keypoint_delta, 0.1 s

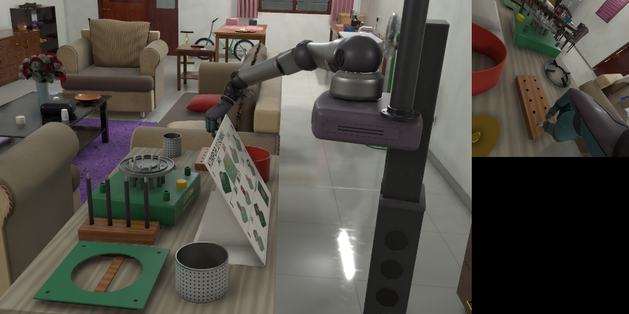R -54 585 1801, 0 100 0, -80 0 -60, 0, tips 15 38 124, 16 55 125, 7 43 71, -10 40 63, -21 39 57. Base. Camera 666, 1 35 94, 100 -3 0

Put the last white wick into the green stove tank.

R499496499t501507498i501493498m500500497r500500498l500501498 B500500500
